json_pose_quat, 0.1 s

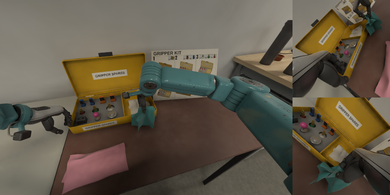R 524 -94 106, -19 0 -98, 98 0 -19, 0, tips 12 34 124, 21 47 125, 4 50 125. L 502 233 112, 0 0 -100, -87 48 0, 20, tips 15 -29 124, 21 -65 126, 4 -64 125. Base. Head -14 41. Camera 172 -21 495, 73 -19 -66, -25 -97 0
{"right": {"position": [0.524, -0.094, 0.106], "rotation": [0.068, -0.703, -0.705, 0.067], "gripper": 0.000, "thumb": [0.012, 0.034, 0.124], "index": [0.021, 0.047, 0.125], "middle": [0.004, 0.050, 0.125]}, "left": {"position": [0.502, 0.233, 0.112], "rotation": [0.002, 0.508, -0.861, 0.002], "gripper": 0.020, "thumb": [0.015, -0.029, 0.124], "index": [0.021, -0.065, 0.126], "middle": [0.004, -0.064, 0.125]}, "base": [0.000, 0.000, 0.000], "head": [-0.250, 0.720]}

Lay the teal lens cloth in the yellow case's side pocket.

{"right": {"position": [0.538, -0.094, 0.099], "rotation": [0.074, -0.704, -0.702, 0.074], "thumb": [0.019, 0.071, 0.107], "index": [0.018, 0.025, 0.112], "middle": [0.005, 0.037, 0.118]}, "left": {"gripper": 0.021, "thumb": [0.015, -0.028, 0.125], "middle": [0.004, -0.065, 0.126]}, "head": [-0.252, 0.720]}
